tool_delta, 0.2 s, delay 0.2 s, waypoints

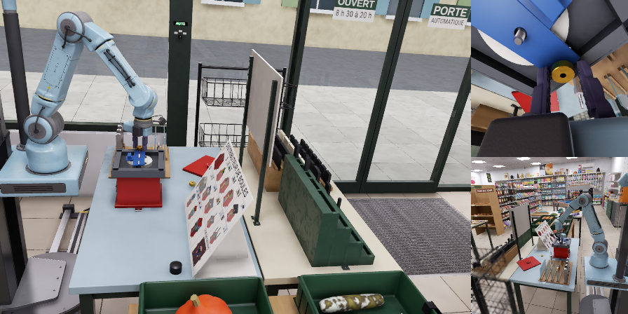R -288 640 1411, 0 100 0, -89 0 45, 30. Base. Camera 1625, 4 42 91, 100 -9 0

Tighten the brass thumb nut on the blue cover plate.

R488507500500500395500 B500500500
